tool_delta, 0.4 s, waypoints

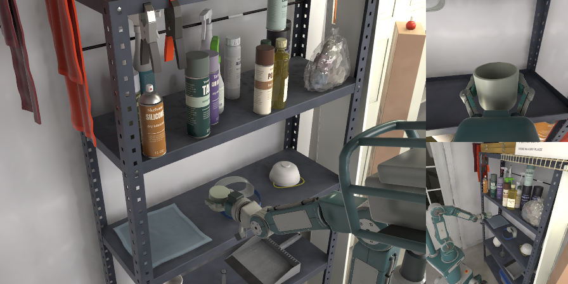R 3 856 1135, -66 13 74, -75 0 -66, 58. Base. Camera 1073, 0 51 86, 100 1 0

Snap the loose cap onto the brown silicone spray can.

R412540460489494499492 B500500500
